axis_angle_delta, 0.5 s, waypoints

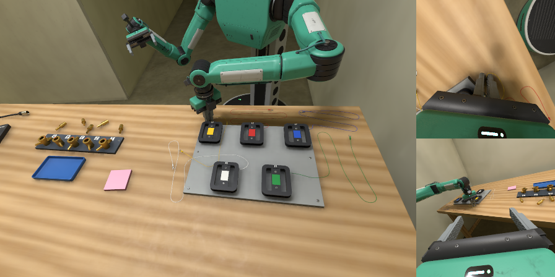R 574 -229 186, 39 91 -16, 90 -41 -14, 110. L 615 225 12, 1 0 -100, -98 19 -1, 8. Camera 1005 723 586, -40 -55 -74, -71 70 -13

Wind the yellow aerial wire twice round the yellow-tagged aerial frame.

right position: 0.1 0.0 -0.1
left position: 1.5 -3.2 -0.4; rotation: 0.02 0.05 1.00 2.3; gripper: 0.9
